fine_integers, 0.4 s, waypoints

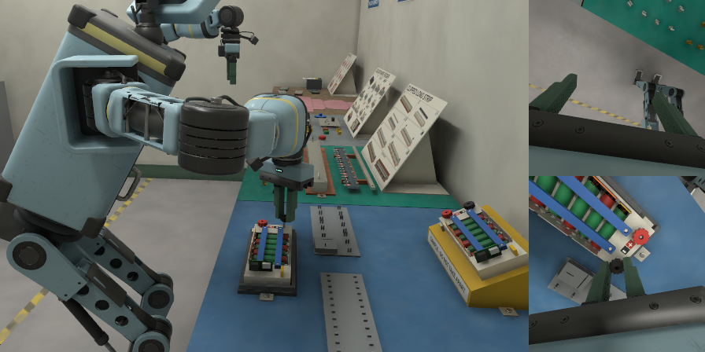R 415 -276 863, 0 0 -100, -64 77 0, 19. L 365 446 1071, 0 0 -100, 0 -100 0, 110. Base. Camera 220 -1155 1257, 16 93 -32, 99 -16 2
41514,-27581,86258,-10707,29531,-81,1947,36471,44609,107120,-31412,2,19,11000,0,0,0

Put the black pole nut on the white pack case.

41400,-27555,85951,-10747,29524,-83,1354,36490,44625,107112,-31408,-1,21,11000,-2,-14,-1
